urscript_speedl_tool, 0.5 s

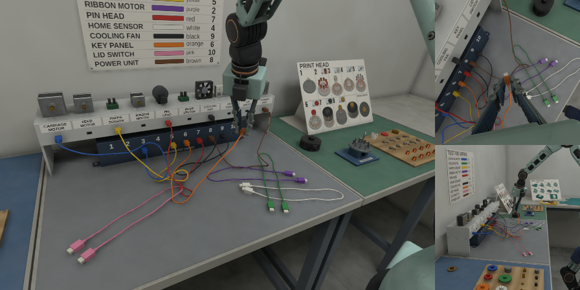R 92 309 669, 11 95 29, 94 -1 -33, 15. Base. Camera 1263, 3 49 87, 100 -6 0

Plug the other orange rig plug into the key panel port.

speedl(in_tool([0.162, -0.050, 0.048, 0.35, -0.01, -1.08]), a=5)
rq_move(255)
set_base([0.000, 0.000, 0.000])
